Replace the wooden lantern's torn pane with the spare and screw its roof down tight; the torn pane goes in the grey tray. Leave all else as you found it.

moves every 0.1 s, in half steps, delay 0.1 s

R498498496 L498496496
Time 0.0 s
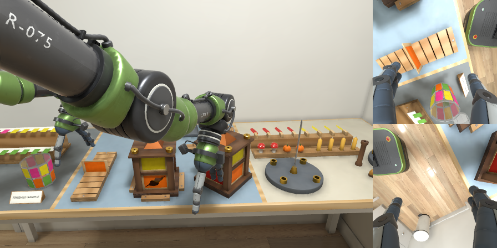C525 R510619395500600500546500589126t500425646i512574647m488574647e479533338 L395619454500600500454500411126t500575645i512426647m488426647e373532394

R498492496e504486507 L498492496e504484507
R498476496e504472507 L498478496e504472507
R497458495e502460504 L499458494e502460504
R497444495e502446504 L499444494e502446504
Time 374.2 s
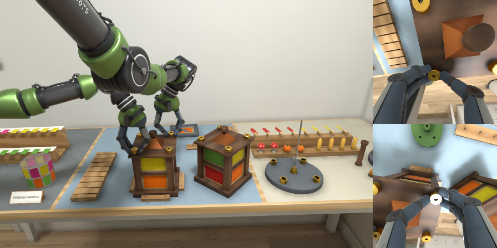C525 R482609468505600501598495518015t500483645i512515646m488516646e463533393 L453609439495600502594506466016t500517644i512485646m488484646e360554411

R498498501501654502500t500516493 L498498494497654497500i500509496m500513495
R498498501501654502500 L496498495497656500500
R501498502502646499500 L495498497498648501500
R500498500502608499500 L495498497498608501500
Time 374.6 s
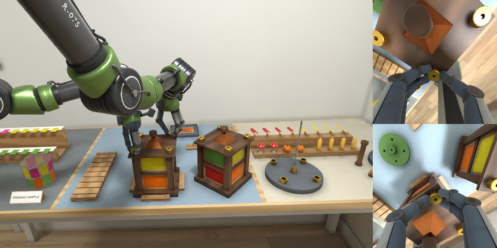C525 R482609468504600496580494440015t500483645i512515646m488516646e458542381 L453609439498600505539506408015t500517644i512485645m488484646e369553416

R500498500503564500500 L496498498498564501500
hold
Lt500490496i500505498m500508497
hold
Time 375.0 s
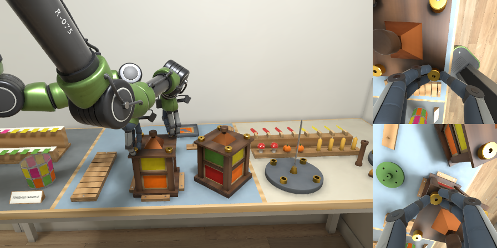C525 R482609468502600495545495411015t500484644i512515646m488516646e455545376 L453609439500600505493505400015t500517644i512485645m488484646e375552418

hold
R497498500502498499500t500512495i500490496m500490496 L497498497500498500500t500493497i500504499m500506498
R497496500502488499500t500504499i500497499m500496499 L497496497500488500500t500498499i500502499m500502499
R497494500502448499500t500499500i500501500m500501500 L497494497499448498500t500501500i500499500m500499500
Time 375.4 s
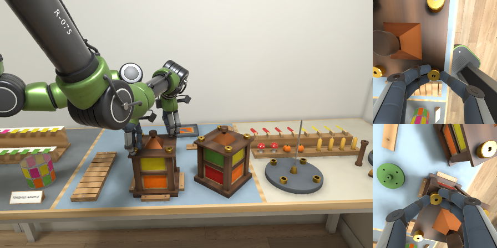C525 R482609469502600496544495410015t500483644i512515646m488516646e455545375 L453609439500600505492505400016t500517644i512484645m488483646e375552418

R497494500500406500500t500498500i500502500m500502500 L499494496499404498500t500502500i500498500m500498500
R496494498501370502500t500497500i500503500m500503500 L500494497499370498500t500503500i500497500m500498500
R493494498500354503500t500497500i500503500m500503500 L502494499499354498500
R495494497500348503500 L502496499499348498500
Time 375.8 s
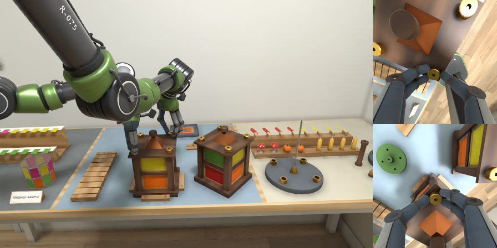C525 R482608468505600497581494442021t500480645i512518646m488519647e458543380 L453608439498600505540505409022t500520644i512481646m488481646e370553416

R495496497500346503500i500502500m500502500 L503498500500346497500t500501500m500499500
R498498494498346501500t500499500i500502500m500502500 L503500500502346499500t500502500i500498500m500498500
R498500491498352501500t500499500i500502500 L503500503502352499500t500502501i500498501
R496498493498392501500t500499500 L503500500500392497500
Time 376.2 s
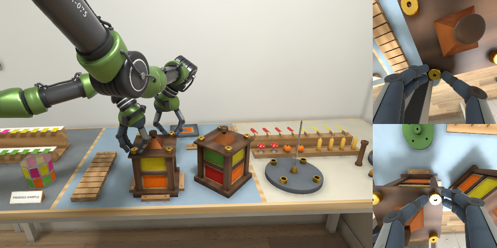C525 R482608468506600502597494521026t500478645i512521646m488521647e462534392 L453608439494600502595507469025t500522644i512480646m488479646e360554412

R496498495498438501500 Lt500501501i500499501
R497496497t500499500 L500498497500474497500i500499500m500499500
L500498497
hold
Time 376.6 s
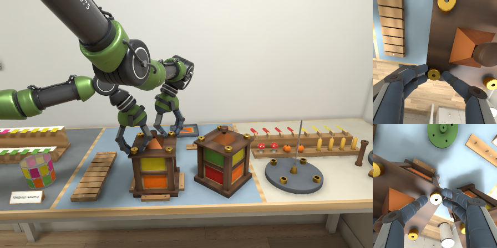C525 R482608468505600503583494555028t500477645i512522647m488522647e463529398 L453608440495600499600505505028t500523645i512478647m488478646e357554410

hold
hold
Rt500503500i500496500m500495500 Lt500496500i500504500m500503500
R500500497500502500500t500504500i500495500 L499500498500502500500t500495500m500504500
R500500497500504500500i500495500m500495500 L499500498500504500500t500495500i500504500m500504500
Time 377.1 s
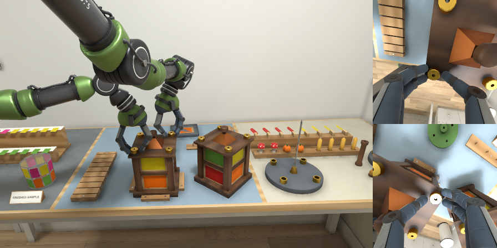C525 R482608468505600503583494555025t500478645i512520647m488520647e463529398 L453608440495600499600505505025t500521646i512479646m488479646e357554410

R499500496500506500500t500504501i500495500m500496500 L499500498500506500500t500496500i500505500m500504500
R499500496501514502500t500504501 L500500500500514500500t500499500m500504500
R497500497501552502500t500502499i500498499m500497499 L500500497502552499500t500496498i500502499m500502499
R497500497500594503500t500508496i500493497m500492497 L500500497500594497500t500489495i500506497m500507497
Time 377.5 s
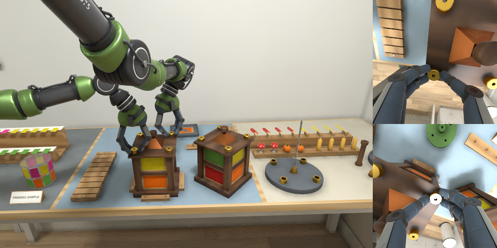C525 R482608468505600503586495551018t500482646i512517647m488517647e463529398 L453608440495600500600505500018t500518646i512483647m488482647e357554410

R496500498500628503500t500514493i500488495m500487495 L500500494499628498500t500487495i500508497m500508497
R496498501500644503500t500516493i500487495m500486494 L500500494499644498500t500487495i500508497m500508497
R496498501501650502500t500516493i500487495 L499498493499652498500t500486494i500509497m500510497
R497498503501652502500m500487495 L498498494497654497500t500484493i500510496m500511496
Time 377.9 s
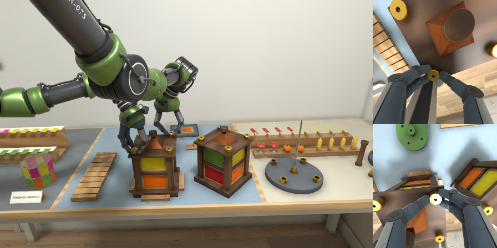C525 R482609468505600499599495488015t500483644i512515646m488515646e462536390 L453609439495600503579506439015t500516645i512484646m488483646e362554412

R498498501502654499500 L495498497497654500500i500511496m500512496
R501498502502646499500 L493498498498646501500
R501498502503608500500 L493498498498608501500
R500498500503564500500 L496498498498564501500
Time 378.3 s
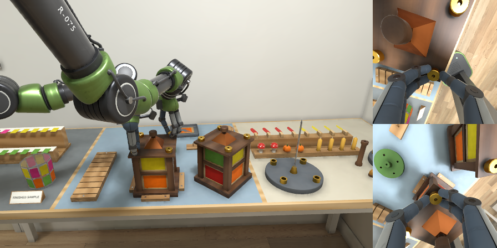C525 R482609468503600495560494420015t500483644i512515646m488515646e457543379 L453609439500600506511506401015t500516644i512485645m488483646e371552417

hold
hold
hold
hold
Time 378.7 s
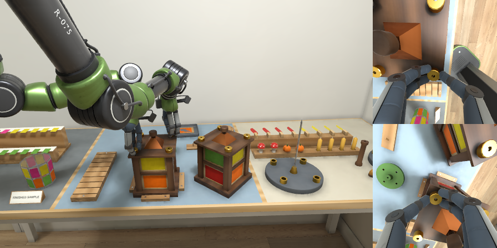C525 R482609468502600495543495410014t500483644i512515646m488515646e455545376 L453609439500600505492505400015t500516644i512484646m488483646e375552418

R500496500502496499500t500512496i500490497m500490497 L497498500500498500500t500488495i500508497m500509497
R498496501500488500500t500504499i500497499m500496499 L496496498500488500500t500496499i500503499m500503499
R498494501501448502500t500499500i500501500m500501500 L497494497500448500500t500501500i500499500m500499500
R497494500501406502500t500498500i500502500m500502500 L500494497499404498500t500502500i500498500m500498500
R497494500501370502500t500497500i500503500m500503500 L500494497499370498500t500503500i500497500m500497500
